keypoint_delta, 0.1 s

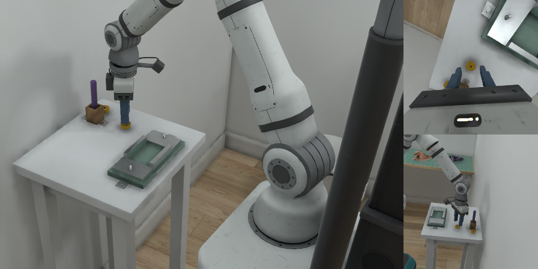R -160 757 1173, 0 100 0, 8 0 -100, 43. Base. Camera 803, 3 57 82, 100 -5 0

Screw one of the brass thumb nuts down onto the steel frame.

R500521500 B500500500
